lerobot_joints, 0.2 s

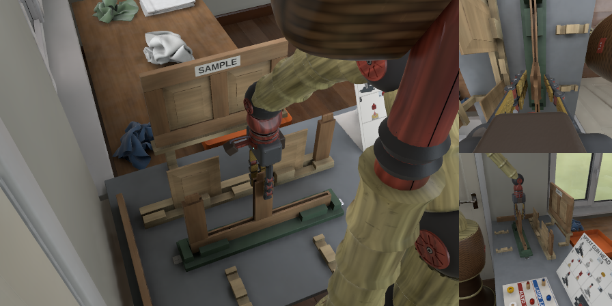R joints -11 0 32 107 -1 41 97, 481 84 1000, 0 -1 -100, -100 -7 0, 41. Torso joints 243. Camera -162 338 1841, 67 -18 -72, -29 -95 -4
{"j1.pos": -10.7, "j2.pos": -0.2, "j3.pos": 32.3, "j4.pos": 107.2, "j5.pos": -0.6, "j6.pos": 40.5, "j7.pos": 97.3, "grip.pos": 31, "t1.pos": 243.2}

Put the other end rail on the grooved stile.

{"j1.pos": -10.8, "j2.pos": -1.0, "j3.pos": 31.5, "j4.pos": 107.2, "j5.pos": -0.6, "j6.pos": 42.0, "j7.pos": 97.4, "grip.pos": 31, "t1.pos": 243.3}
